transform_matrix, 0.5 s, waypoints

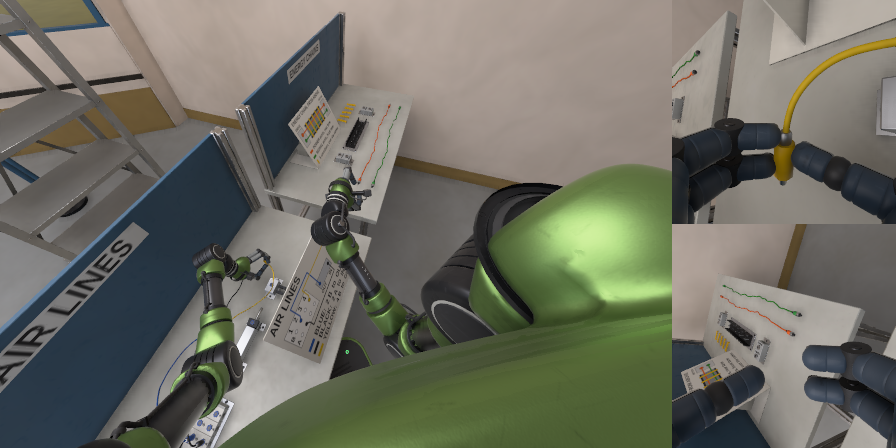R 517 -308 400, 45 -68 -57, -69 14 -71, 24, tips 0 -21 129, 12 20 130, -12 20 131. L 550 55 98, 14 -81 -57, -47 45 -76, 7, tips 0 13 127, 12 -10 129, -12 -11 131. Base. Camera 97 -31 949, 49 -24 -84, -44 -90 0
right matrix: -0.566 -0.689 0.452 0.517 -0.717 0.141 -0.683 -0.308 0.407 -0.711 -0.574 0.400; gripper: 0.024; thumb: 0.000 -0.021 0.129; index: 0.012 0.020 0.130; middle: -0.012 0.020 0.131
left matrix: -0.872 -0.470 0.138 0.550 -0.372 0.451 -0.812 0.055 0.319 -0.759 -0.567 0.098; gripper: 0.007; thumb: 0.000 0.013 0.127; index: 0.012 -0.010 0.129; middle: -0.012 -0.011 0.131
base: 0.000 0.000 0.000

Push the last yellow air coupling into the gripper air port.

left matrix: -0.559 -0.767 0.316 0.521 -0.443 -0.047 -0.896 0.056 0.701 -0.640 -0.313 0.113; gripper: 0.000; thumb: 0.000 0.007 0.124; index: 0.012 -0.007 0.128; middle: -0.012 -0.005 0.127
base: 0.000 0.000 -0.001
